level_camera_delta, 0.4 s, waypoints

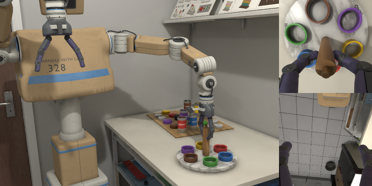R -265 99 962, 0 100 0, 88 0 48, 126, tips 0 -74 146, 0 74 147. L 270 456 1202, 0 100 0, -30 0 95, 23, tips 0 21 145, 0 -19 146. Base. Camera 568, -1 21 98, 100 4 0

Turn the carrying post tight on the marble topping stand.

R500500500500500500500 L501499500500608501485t500472486i500539477 B500500500
